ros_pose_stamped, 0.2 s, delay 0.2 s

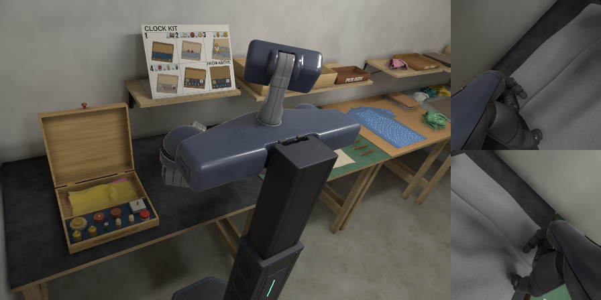R 633 -338 15, -1 0 -100, 100 9 -1, 25, tips 15 18 124, 16 72 125, 7 44 70, -10 40 62, -21 39 56. L 643 -125 15, 0 0 -100, -98 19 0, 37, tips 15 -11 124, 15 -83 125, 7 -44 74, -10 -40 66, -21 -39 59. Base. Camera -476 520 996, 64 -50 -59, -52 -84 15
right_pose: {position: {x: 0.6328, y: -0.3378, z: 0.0151}, orientation: {x: -0.675, y: -0.738, z: 0.001, w: 0.004}}
right_gripper: {position: 0.0253}
right_thumb: {thumb_x: 0.0153, thumb_y: 0.0178, thumb_z: 0.1245}
right_index: {index_x: 0.0158, index_y: 0.0724, index_z: 0.1249}
right_middle: {middle_x: 0.0066, middle_y: 0.0438, middle_z: 0.0701}
right_ring: {ring_x: -0.0099, ring_y: 0.0401, ring_z: 0.0621}
right_little: {little_x: -0.0208, little_y: 0.0393, little_z: 0.0561}
left_pose: {position: {x: 0.6429, y: -0.1251, z: 0.0151}, orientation: {x: -0.637, y: 0.771, z: 0.000, w: 0.001}}
left_gripper: {position: 0.0373}
left_thumb: {thumb_x: 0.0152, thumb_y: -0.0112, thumb_z: 0.1243}
left_index: {index_x: 0.0151, index_y: -0.0831, index_z: 0.1254}
left_middle: {middle_x: 0.0065, middle_y: -0.0439, middle_z: 0.0744}
left_ring: {ring_x: -0.0098, ring_y: -0.0401, ring_z: 0.0657}
left_little: {little_x: -0.0212, little_y: -0.0386, little_z: 0.0594}
base: {forward: 0.0000, left: 0.0000, turn_left: 0.000}

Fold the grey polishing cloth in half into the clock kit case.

right_pose: {position: {x: 0.6333, y: -0.3382, z: 0.0135}, orientation: {x: -0.675, y: -0.738, z: 0.001, w: 0.004}}
right_gripper: {position: 0.0118}
right_thumb: {thumb_x: 0.0156, thumb_y: 0.0280, thumb_z: 0.1229}
right_index: {index_x: 0.0162, index_y: 0.0658, index_z: 0.1242}
right_middle: {middle_x: 0.0066, middle_y: 0.0439, middle_z: 0.0660}
right_ring: {ring_x: -0.0098, ring_y: 0.0411, ring_z: 0.0581}
right_little: {little_x: -0.0208, little_y: 0.0399, little_z: 0.0529}
left_pose: {position: {x: 0.6427, y: -0.1249, z: 0.0135}, orientation: {x: -0.637, y: 0.771, z: 0.002, w: 0.000}}
left_gripper: {position: 0.0208}
left_thumb: {thumb_x: 0.0153, thumb_y: -0.0223, thumb_z: 0.1233}
left_index: {index_x: 0.0160, index_y: -0.0712, index_z: 0.1244}
left_middle: {middle_x: 0.0065, middle_y: -0.0439, middle_z: 0.0714}
left_ring: {ring_x: -0.0098, ring_y: -0.0401, ring_z: 0.0627}
left_little: {little_x: -0.0202, little_y: -0.0386, little_z: 0.0564}
